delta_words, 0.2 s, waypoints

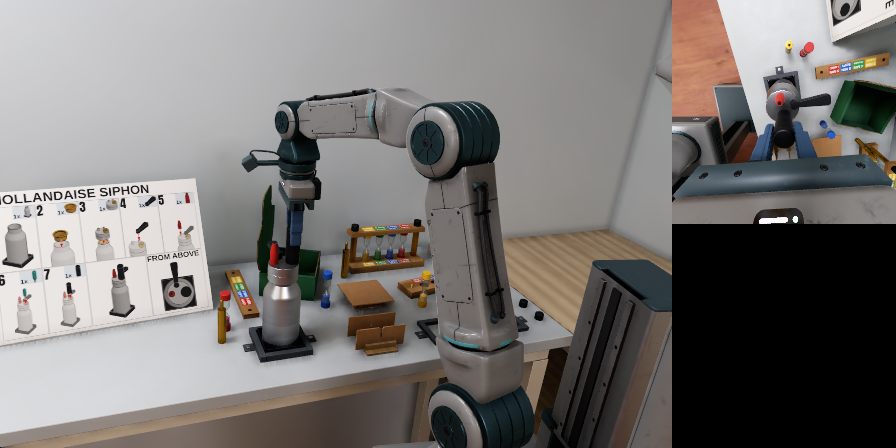R -50 444 1011, 0 100 0, -26 0 97, 27. Base. Camera 689, 3 38 93, 100 -7 0

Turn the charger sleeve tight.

R left 1 cw 31 close 7
